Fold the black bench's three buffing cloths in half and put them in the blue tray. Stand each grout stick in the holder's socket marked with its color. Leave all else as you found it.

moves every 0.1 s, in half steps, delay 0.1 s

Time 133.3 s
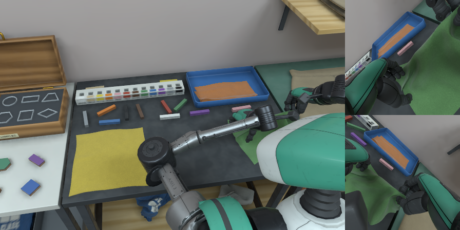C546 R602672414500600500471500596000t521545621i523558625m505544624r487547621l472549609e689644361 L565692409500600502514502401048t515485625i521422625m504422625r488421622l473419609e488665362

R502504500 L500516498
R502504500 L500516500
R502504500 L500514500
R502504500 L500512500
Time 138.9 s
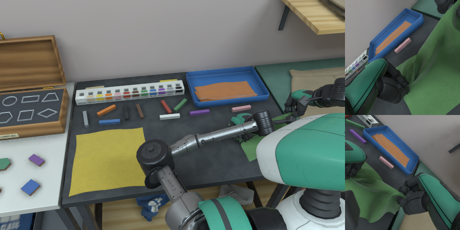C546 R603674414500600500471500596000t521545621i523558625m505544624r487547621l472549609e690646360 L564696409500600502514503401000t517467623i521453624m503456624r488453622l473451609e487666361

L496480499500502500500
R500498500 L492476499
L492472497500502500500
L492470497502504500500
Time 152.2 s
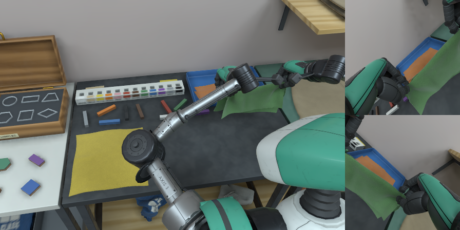C546 R595657437496597523468477592000t521545621i524558625m505543624r487547621l472549609e681641370 L547657429496597523501523403000t517466623i521452625m503456624r488453622l473451609e479651358

R489498540508500501500 L489500540508500501500
R489498542508500501500 L487500540508500501500
R489500542508500503500e485496512 L487500542508500501500
R489500542508500503500 L488500544508500501500
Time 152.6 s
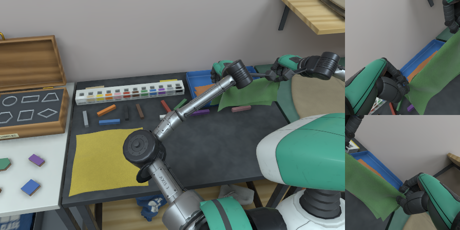C546 R592657445495596527468473591000t521545621i524558625m505543624r487547621l472549609e678641372 L545657437495596527501527404000t517466623i521452625m503456624r488453622l473451609e480651358

R490498544508500501500 L488500544508500501500
R488500544508502501500 L488500544508500501500
R488498546510502503500 L488500546508500501500
R490498546510500503500 L488500546508500501500
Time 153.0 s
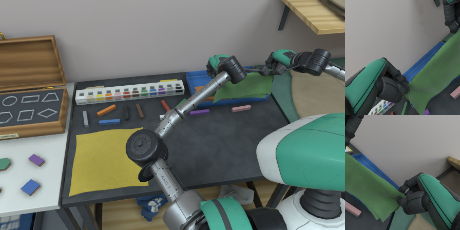C546 R589657456494594533469466589000t521545621i524558625m505543624r487547621l472549609e673641377 L542658448494594533500533406000t517466623i521452625m503456624r488453622l473451609e482652360

R490500546508500501500 L488498544510500501500
R488498546508500501500 L488498544510500503500e506498503
R488498546508500503500 L488500546508500501500e509496505
R490500544508500503500e479498513 L488498546508500501500
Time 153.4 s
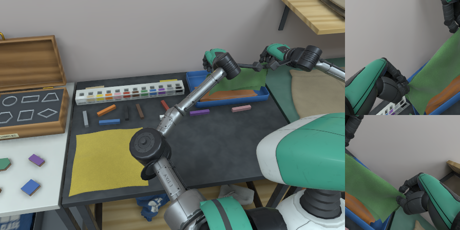C546 R587657466493592538469462587000t521545621i524558625m505543624r487547621l472549609e669642379 L539658457493592538500538408000t517466623i521452625m503456624r488453622l473451609e484653361

R490502544508500501500 L488500546510500501500
R490496546510500501500 L488498544510500501500
R490500544510500501500 L488500544508500501500
R489498542508500503500 L488500544508500501500
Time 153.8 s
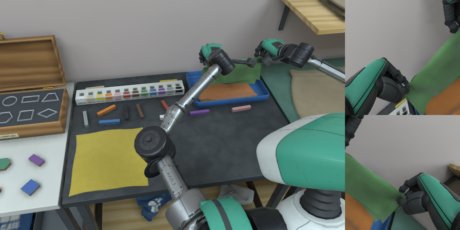C546 R584658477493589544469456584000t521545621i524558625m505543624r487547621l472549609e663643383 L536658469492590544499544410000t517465623i521452625m503456624r488453622l473451609e488653363

R491498541508500503500 L489500542508500501500
R491498541508500501500 L489500540508500501500
R491498539508500501500 L489498538508500501500
R491498538508500501500 L489500538508500501500
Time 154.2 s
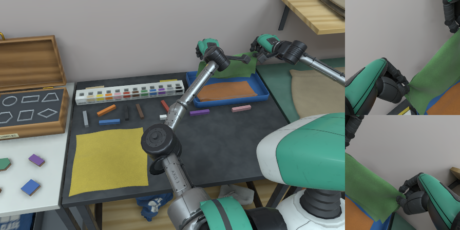C546 R581658486491587548470451582000t521545621i524558625m505543624r487547621l472549609e657644386 L534658478492587548499548412000t517465623i521452625m503456624r488453622l473451609e492653365

R493498535508502501500e475498509 L491498536508500501500
R492498533508502503500 L490500534508500501500
R492498531506500503500 L490500532508500501500
R495506525506500501500 L493506525506500501500
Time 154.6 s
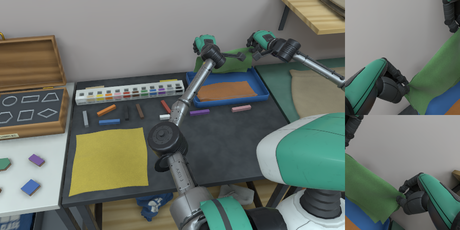C546 R579658494491584553471447580000t521545621i524558625m505543624r487547621l472549609e651644388 L532658486491585553498553415000t517465623i521452625m503456624r488453622l473451609e497653367

R496512519 L494510519506500501500
R498516516504500501500 L496516517506500501500
R496516517506500501500 L496518515
R496518515 L494520515504500499500
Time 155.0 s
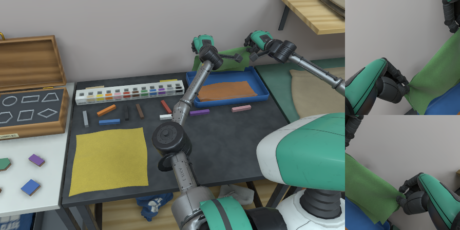C546 R578661497490583555471445578000t521545621i524558625m505543624r487547621l472549609e649646389 L531661489491583555498555417000t517465623i521452625m503456624r488453622l473451609e499654367

R498518512504500501500 L496518513504500499500
R497516510 L495516511504500501500
R499512508502500500500 L497512508
R499506504502500500500 L499508504
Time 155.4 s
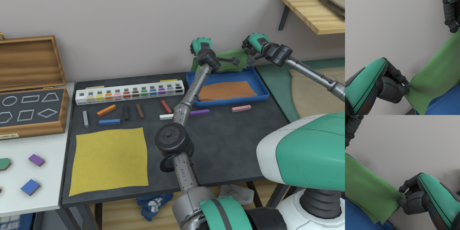C546 R577665500490581557471443577000t521546621i524558625m505543623r487547621l472549609e646649390 L530665493490581557498558418000t517465623i521452625m503456624r488453622l473451609e501656368

hold
hold
hold
hold
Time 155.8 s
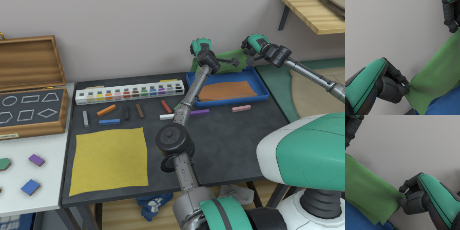C546 R577665501490581558471442576000t521546621i524558625m505543623r487547621l472549609e646649390 L530665493490581558498558418000t517465623i521452625m503456624r488453622l473451609e501656368

hold
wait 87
R502508500 L498508500
R502518500 L498518500
R502524502 L498524500e494506499
